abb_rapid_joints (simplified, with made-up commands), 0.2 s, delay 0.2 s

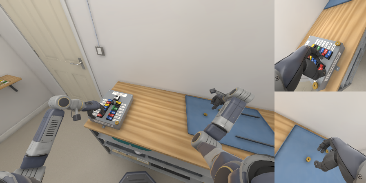R joints 38 45 12 71 0 -80 -14, 508 -585 138, -1 1 -100, 82 -57 -1, 35, tips 15 22 124, 24 72 125, 6 72 125, -10 40 66, -22 39 60. L joints 65 44 -62 99 66 -86 -36, 469 240 138, 0 0 -100, -62 78 0, 35, tips 15 -22 125, 24 -72 125, 6 -72 125, -10 -41 65, -21 -39 59. Torso joints 655. Base. Head -3 43. Camera 117 -5 672, 73 -4 -68, -5 -100 0
T_ROB_R: MoveAbsJ [37.5,45.3,12.5,71.2,-0.2,-80.0,-14.4], v10, fine, tool0;
T_ROB_R: g_MoveTo 34.9;
T_ROB_R: Set_thumb [15.0,22.1,124.5];
T_ROB_R: Set_index [23.7,72.1,125.0];
T_ROB_R: Set_middle [6.2,71.9,125.3];
T_ROB_R: Set_ring [-10.0,40.3,66.0];
T_ROB_R: Set_little [-21.5,38.8,59.7];
T_ROB_L: MoveAbsJ [64.8,44.2,-62.1,98.8,66.2,-86.1,-36.3], v10, fine, tool0;
T_ROB_L: g_MoveTo 34.9;
T_ROB_L: Set_thumb [15.0,-21.8,124.6];
T_ROB_L: Set_index [23.9,-71.9,125.2];
T_ROB_L: Set_middle [6.5,-71.7,125.4];
T_ROB_L: Set_ring [-9.7,-40.7,65.5];
T_ROB_L: Set_little [-21.5,-39.2,59.3];
Set_torso [655.0];
Set_base [0.0,0.0,0.0];
Set_head [-2.9,42.9];

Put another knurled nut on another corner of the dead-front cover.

T_ROB_R: MoveAbsJ [37.9,46.0,12.5,69.9,-0.9,-78.8,-13.6], v30, fine, tool0;
T_ROB_R: g_MoveTo 34.8;
T_ROB_R: Set_thumb [15.2,21.5,124.8];
T_ROB_R: Set_index [23.7,71.7,125.5];
T_ROB_R: Set_middle [6.2,72.5,125.4];
T_ROB_R: Set_ring [-10.0,40.3,66.1];
T_ROB_R: Set_little [-21.3,38.9,59.8];
T_ROB_L: Set_thumb [15.2,-21.2,124.6];
T_ROB_L: Set_index [23.9,-72.4,125.2];
T_ROB_L: Set_middle [5.8,-72.1,125.6];
T_ROB_L: Set_ring [-9.8,-40.8,65.2];
T_ROB_L: Set_little [-20.9,-39.2,58.9];
Set_base [0.0,0.2,0.0];
